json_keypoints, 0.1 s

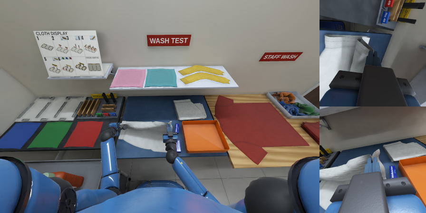R 501 -67 991, 98 2 -18, 2 -100 0, 4. L 559 342 918, 76 7 -65, 64 6 76, 3. Base. Head 0 50. Camera 107 0 1688, 64 0 -76, 0 -100 0
{"right": {"points": [383.3, -69.3, 1012.5, 501.0, -54.8, 990.5, 501.6, -78.4, 990.6]}, "left": {"points": [467.8, 333.6, 995.6, 566.4, 342.9, 926.9, 551.7, 341.6, 909.4]}, "base": [0.0, 0.0, 0.000], "head": [0.000, 0.871]}

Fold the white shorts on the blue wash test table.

{"right": {"points": [359.3, -69.9, 985.1, 477.8, -55.6, 967.8, 478.3, -78.1, 967.7]}, "left": {"points": [447.2, 332.0, 973.5, 549.7, 342.7, 911.1, 537.9, 341.5, 894.9]}, "base": [0.1, 0.0, 0.000]}
